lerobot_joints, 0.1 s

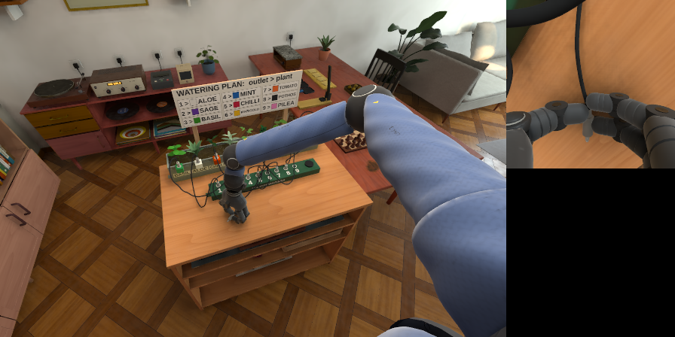R joints 80 19 -118 92 -55 -11 -65, 702 -8 16, 2 6 -100, -69 -72 -6, 0, tips 0 -14 158, 15 4 159, -15 12 159. Torso joints 904. Base. Camera 138 -16 920, 68 -10 -73, -14 -99 0
{"j1.pos": 79.6, "j2.pos": 18.9, "j3.pos": -117.6, "j4.pos": 92.1, "j5.pos": -55.4, "j6.pos": -11.4, "j7.pos": -64.6, "grip.pos": 0, "thumb_x.pos": 0.0, "thumb_y.pos": -13.8, "thumb_z.pos": 157.8, "index_x.pos": 15.2, "index_y.pos": 4.0, "index_z.pos": 159.2, "middle_x.pos": -15.2, "middle_y.pos": 11.8, "middle_z.pos": 159.1, "t1.pos": 904.4, "forward.pos": 0.0, "left.pos": 0.0, "turn_left.pos": 0.0}

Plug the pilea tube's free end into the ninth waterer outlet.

{"j1.pos": 80.3, "j2.pos": 18.9, "j3.pos": -117.9, "j4.pos": 92.6, "j5.pos": -55.5, "j6.pos": -10.9, "j7.pos": -64.1, "grip.pos": 0, "thumb_x.pos": 0.0, "thumb_y.pos": -7.7, "thumb_z.pos": 154.7, "index_x.pos": 15.2, "index_y.pos": -0.6, "index_z.pos": 156.4, "middle_x.pos": -15.2, "middle_y.pos": 5.3, "middle_z.pos": 156.4, "t1.pos": 903.9, "forward.pos": 0.0, "left.pos": 0.0, "turn_left.pos": 0.0}
